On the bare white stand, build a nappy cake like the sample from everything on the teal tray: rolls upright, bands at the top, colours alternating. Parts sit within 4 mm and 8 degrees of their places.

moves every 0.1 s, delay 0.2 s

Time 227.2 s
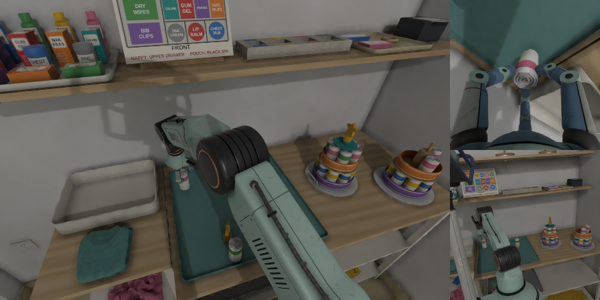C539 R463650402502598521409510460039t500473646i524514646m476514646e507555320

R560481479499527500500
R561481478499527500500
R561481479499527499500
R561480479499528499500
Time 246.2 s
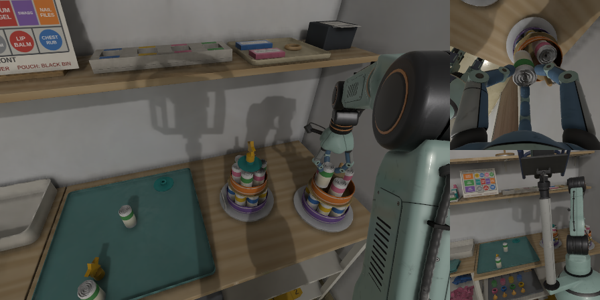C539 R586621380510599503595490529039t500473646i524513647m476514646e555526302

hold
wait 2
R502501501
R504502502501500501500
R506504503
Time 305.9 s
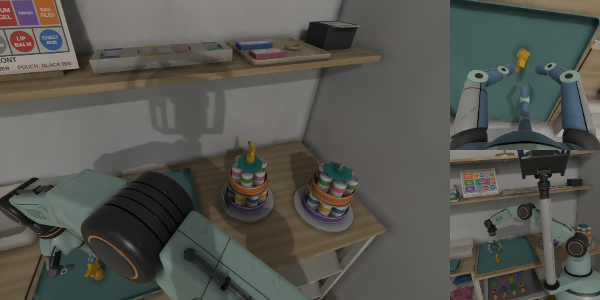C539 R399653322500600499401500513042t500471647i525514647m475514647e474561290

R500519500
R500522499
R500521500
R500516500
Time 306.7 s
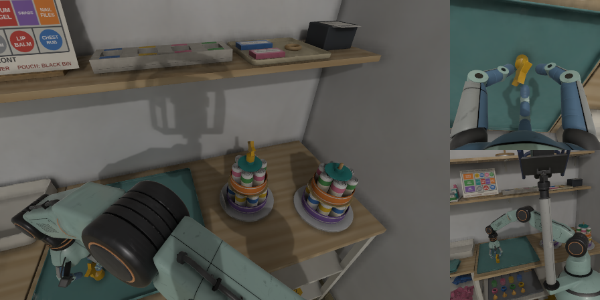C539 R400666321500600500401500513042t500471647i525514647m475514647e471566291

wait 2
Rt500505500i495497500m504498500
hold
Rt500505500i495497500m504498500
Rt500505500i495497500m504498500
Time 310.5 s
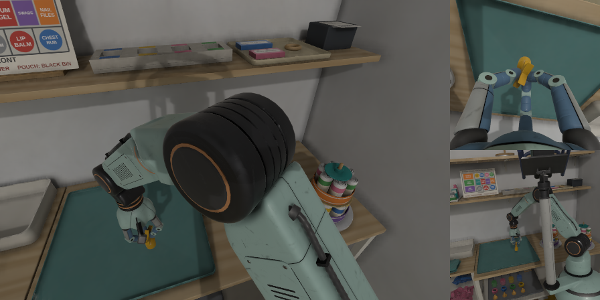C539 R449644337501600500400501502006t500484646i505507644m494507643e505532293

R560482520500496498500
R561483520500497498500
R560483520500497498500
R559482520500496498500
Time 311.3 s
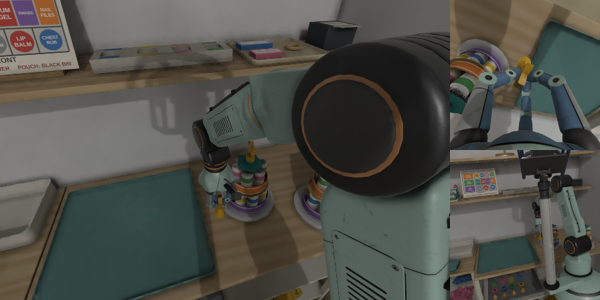C539 R501629353503600500400503491006t500484646i505507644m494507643e531520287

R561482521500496498500
R561482521500496498500
R561482520500496498500
R561482520500497498500
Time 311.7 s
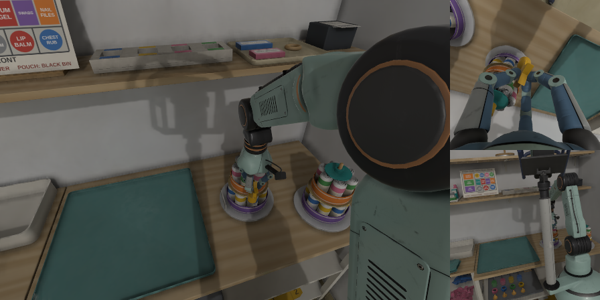C539 R528621362504600500401504485006t500484646i505507644m494507643e539518286

R562482521500497498500
R561483521500496498500
R560483520500496498500
R561482520500496499500
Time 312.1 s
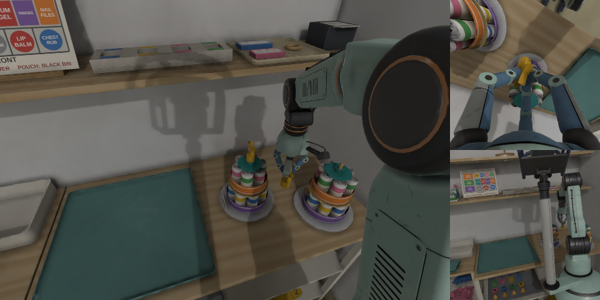C539 R554613370505600500402505480006t500484646i505507644m494507643e545519289

R561483520500496499500
R560484520501497498500
R554487518501497498500
R548490515500497498500
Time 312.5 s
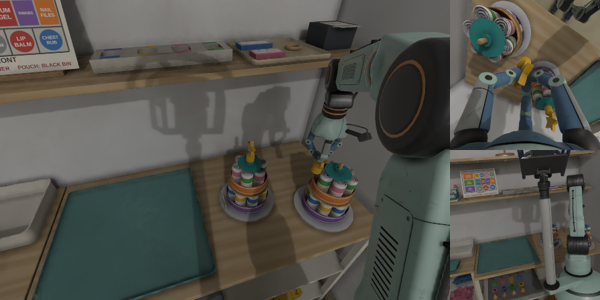C539 R580606378506600501403506475006t500484646i505507644m494507643e553523297

R537495512500498499500
R527499509
R515502505501499499500
R506503502
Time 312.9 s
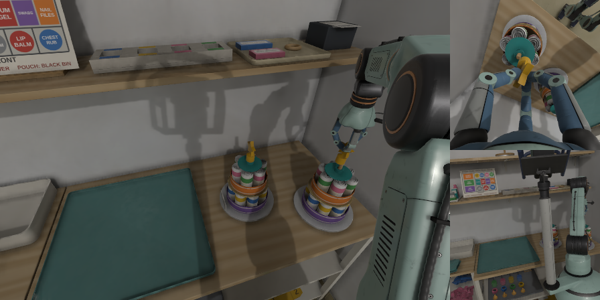C539 R597603384507600501404507472006t500484646i505507644m494507643e560528304

hold
hold
R500500500
hold
R500500500
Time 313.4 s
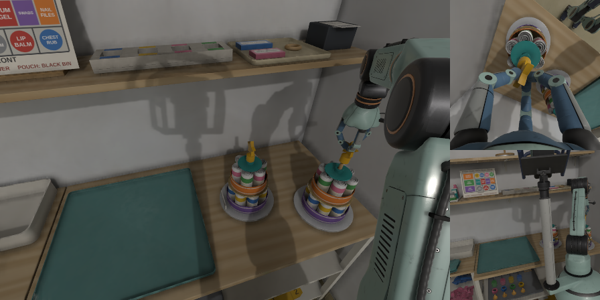C539 R599604384507600502405508471006t500484646i505507644m494507643e561528304

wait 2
R500503501
R500505501500499500500
R499508501
R499509500
R500508500
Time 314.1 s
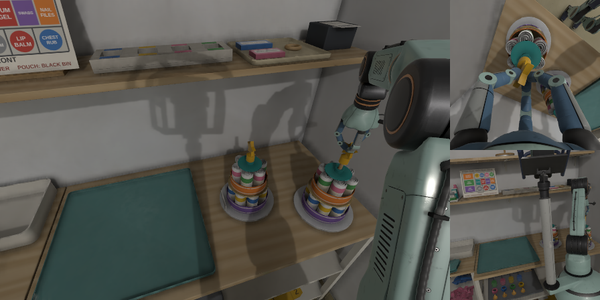C539 R599606384507600502405508470006t500484646i505507644m494507643e561529305

R500505500
hold
hold
R500500500
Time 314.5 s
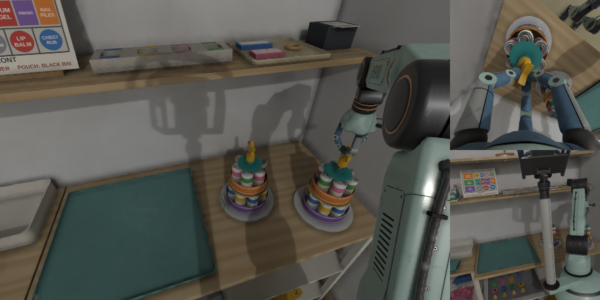C539 R599608384507600502405508470006t500484646i505507644m494507643e561529305

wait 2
R500502500
R500504500
R501507500
R501509501
R501508501
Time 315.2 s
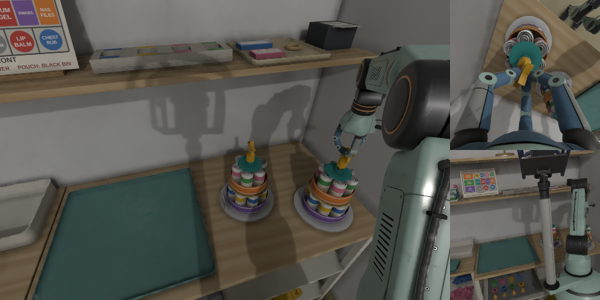C539 R599610384507600502405508470006t500484646i505507644m494507643e561529305

R500506500
hold
hold
hold
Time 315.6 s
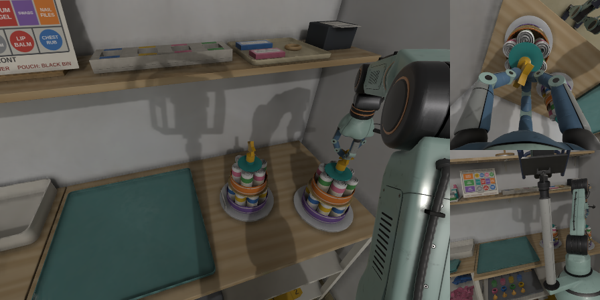C539 R599612385507600502405508470006t500484646i505507644m494507643e561530306

Rt500509496i493494495m507494495
Rt500501500i499500500m501500500
Rt500498500i502501500m498501500
Rt500496500i503502500m497502500
Rt500490500i512505501m490505501
Rt500486499i515506502m486506502
Rt500492500i514505502m487505502
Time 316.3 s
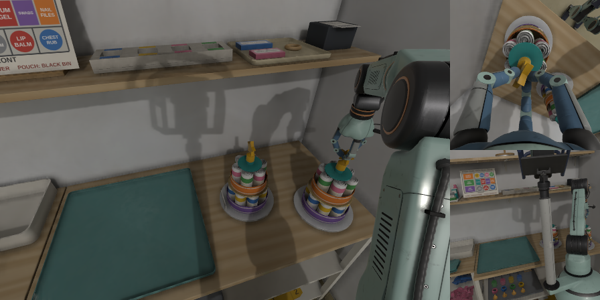C539 R599613385507600502405508470013t500480647i508509644m491508644e561530306

Rt500498500m491503502
Ri505501501
Rm497501500
R500498500
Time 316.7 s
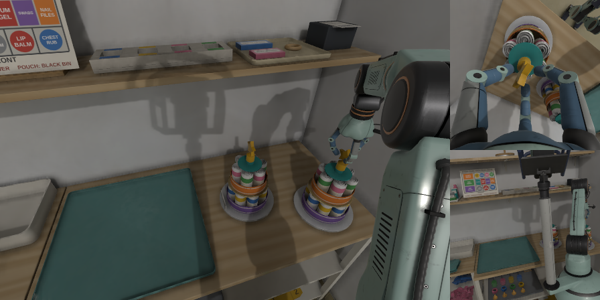C539 R599613385507600502405508470039t500470647i523514646m477514646e561530306

R500493500m499500500
R499486500
R498478499
R493474497
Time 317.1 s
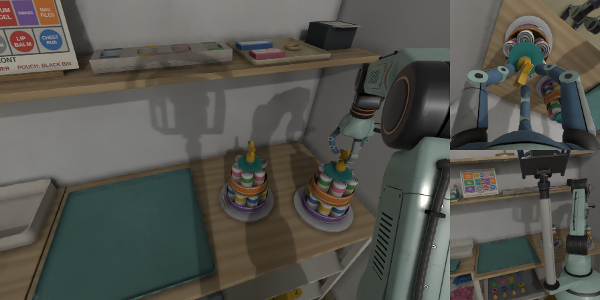C539 R599611385507600502405508470041t500471647i524514647m475515646e561529305

R485473493
R474477488
R462485483
R452494478
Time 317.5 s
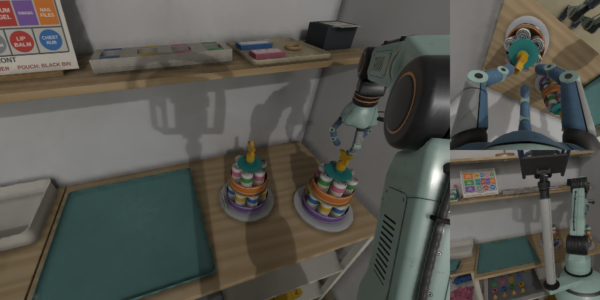C539 R594600382508600502405508470041t500471647i524514647m475514647e557525300

R445500475
R447504477
R454504480
R467503485
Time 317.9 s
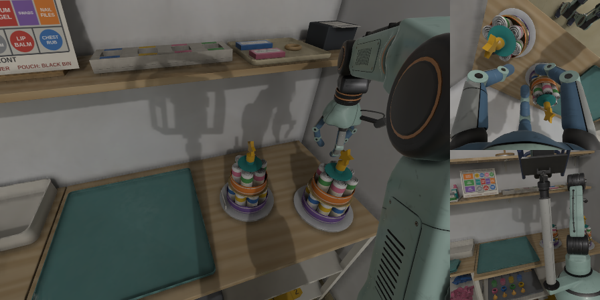C539 R573598373508600502405508470041t500471647i524514647m475514647e548518287

R479502490
R488501495
hold
R499501500
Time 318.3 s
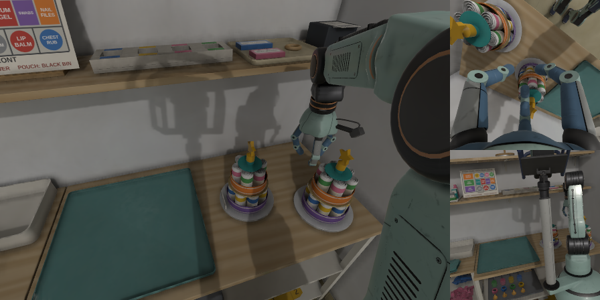C539 R560599367508600502405508470041t500471647i524514647m475514647e545516282

hold
hold
hold
hold
